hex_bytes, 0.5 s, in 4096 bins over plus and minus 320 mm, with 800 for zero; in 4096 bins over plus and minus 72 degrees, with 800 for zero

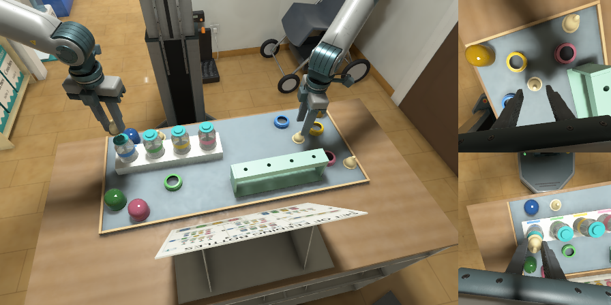R -328 576 517, 0 100 0, 100 1 -9, 30. L 257 680 620, 0 100 0, 7 0 -100, 54. Base. Camera 764, 0 80 59, 100 -1 0

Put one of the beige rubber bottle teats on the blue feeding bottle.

7FA8058D9800800800C5880180092A80080080093B800800800
